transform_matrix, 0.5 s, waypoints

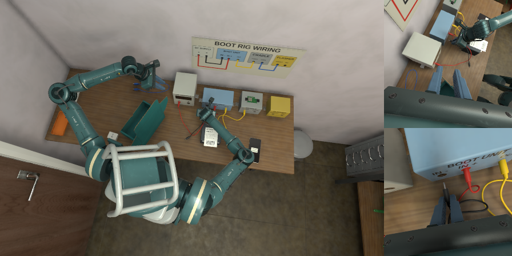R 555 -74 49, 40 9 -91, 25 -97 1, 11. L 482 153 357, 24 -50 -83, -90 -43 0, 24. Base. Camera 39 -193 1322, 29 12 -95, 40 -92 0
right matrix: 0.885 0.246 0.396 0.555 0.230 -0.969 0.090 -0.074 0.406 0.011 -0.914 0.049; gripper: 0.011
left matrix: 0.361 -0.901 0.242 0.482 -0.752 -0.435 -0.496 0.153 0.552 -0.002 -0.834 0.357; gripper: 0.024
base: 0.000 0.000 0.000

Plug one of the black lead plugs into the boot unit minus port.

right matrix: 0.886 0.250 0.389 0.572 0.234 -0.968 0.088 -0.069 0.399 0.013 -0.917 0.049; gripper: 0.000
left matrix: 0.362 -0.901 0.242 0.482 -0.751 -0.435 -0.496 0.153 0.552 -0.002 -0.834 0.357
